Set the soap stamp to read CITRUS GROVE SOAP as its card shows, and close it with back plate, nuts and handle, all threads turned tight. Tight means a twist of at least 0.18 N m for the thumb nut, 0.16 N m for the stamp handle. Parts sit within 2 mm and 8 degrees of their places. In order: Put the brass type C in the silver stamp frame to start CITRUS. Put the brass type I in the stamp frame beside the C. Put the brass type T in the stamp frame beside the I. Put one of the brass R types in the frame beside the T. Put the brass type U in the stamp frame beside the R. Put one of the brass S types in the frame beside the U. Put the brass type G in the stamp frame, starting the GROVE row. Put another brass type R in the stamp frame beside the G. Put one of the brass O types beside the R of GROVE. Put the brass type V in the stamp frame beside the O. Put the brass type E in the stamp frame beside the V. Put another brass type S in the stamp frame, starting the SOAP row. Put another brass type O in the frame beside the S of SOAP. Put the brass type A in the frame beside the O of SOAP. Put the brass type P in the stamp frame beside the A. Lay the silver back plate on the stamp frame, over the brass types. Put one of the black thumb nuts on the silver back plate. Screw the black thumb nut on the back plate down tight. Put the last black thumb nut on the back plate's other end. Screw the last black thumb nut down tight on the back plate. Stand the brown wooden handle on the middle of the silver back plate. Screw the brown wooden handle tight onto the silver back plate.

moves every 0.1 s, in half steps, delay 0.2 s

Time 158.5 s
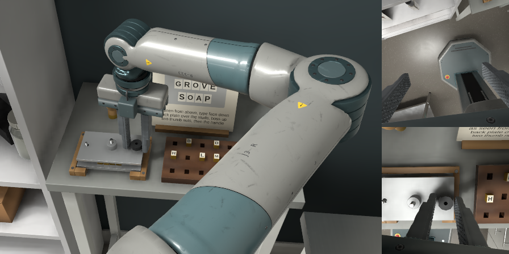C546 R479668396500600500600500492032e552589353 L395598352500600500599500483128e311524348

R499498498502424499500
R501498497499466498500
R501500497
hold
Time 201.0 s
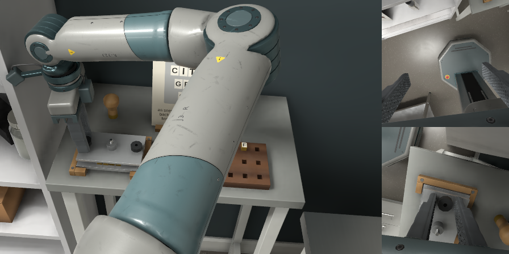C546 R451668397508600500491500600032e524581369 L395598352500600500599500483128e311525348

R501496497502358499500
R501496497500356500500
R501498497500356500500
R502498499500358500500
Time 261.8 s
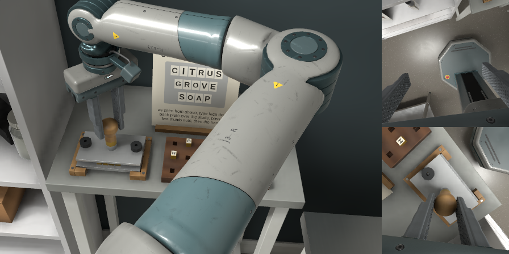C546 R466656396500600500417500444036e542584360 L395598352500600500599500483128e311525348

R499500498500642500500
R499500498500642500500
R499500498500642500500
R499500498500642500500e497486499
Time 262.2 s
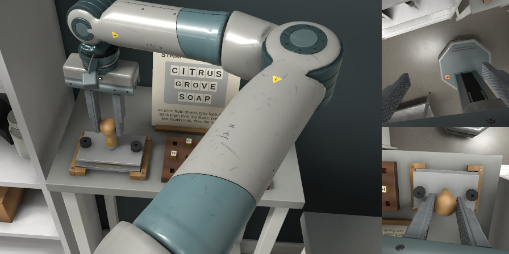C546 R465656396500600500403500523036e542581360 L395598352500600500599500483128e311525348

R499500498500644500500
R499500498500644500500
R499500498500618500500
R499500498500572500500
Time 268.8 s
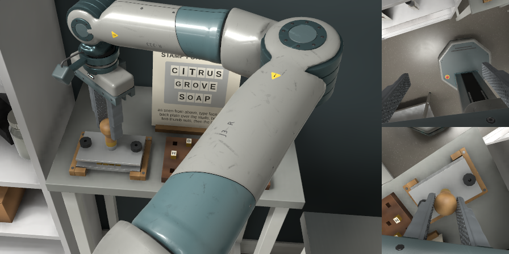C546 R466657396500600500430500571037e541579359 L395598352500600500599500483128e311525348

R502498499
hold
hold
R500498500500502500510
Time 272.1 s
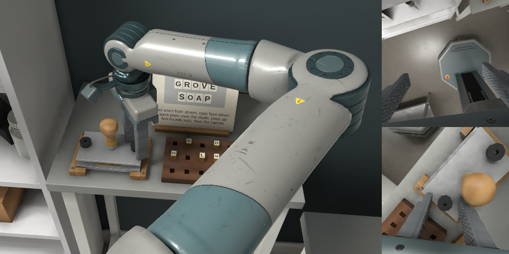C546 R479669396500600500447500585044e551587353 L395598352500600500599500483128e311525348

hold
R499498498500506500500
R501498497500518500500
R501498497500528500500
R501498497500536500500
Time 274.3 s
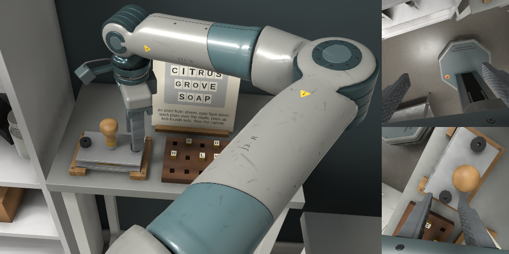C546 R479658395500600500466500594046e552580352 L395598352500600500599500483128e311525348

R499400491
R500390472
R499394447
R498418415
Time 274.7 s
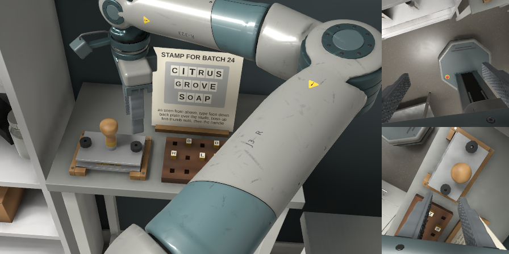C546 R479645395500600500466500594046e552574351 L395598352500600500599500483128e311525348

R498448394
R498474392e527476463
R499490401e523480468
R498498422
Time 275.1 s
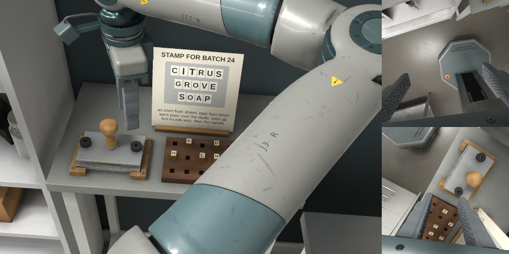C546 R479632381500600501466499594046e555566345 L395598352500600500599500483128e311525348

R499500443
R498500466
hold
hold
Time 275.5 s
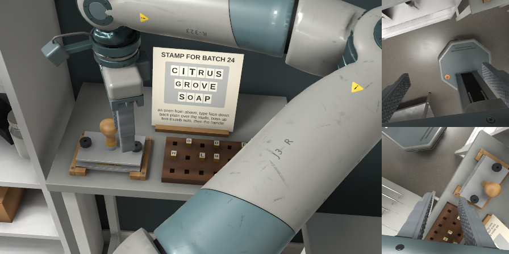C546 R479632369500600500466500594046e558563340 L395598352500600500599500483128e311525348

hold
hold
hold
hold
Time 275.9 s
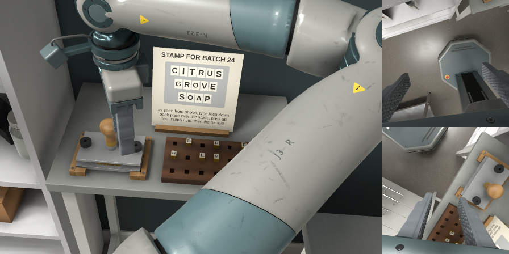C546 R479632368500600500466500594046e558563339 L395598352500600500599500483128e311525348

hold
hold
hold
hold
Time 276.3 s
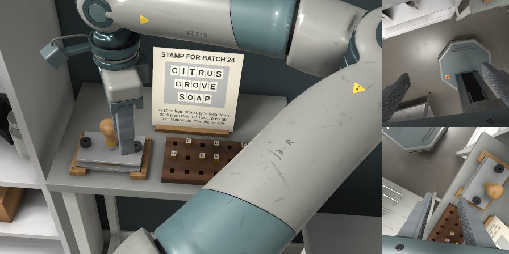C546 R479632368500600500466500594046e558563339 L395598352500600500599500483128e311525348

done
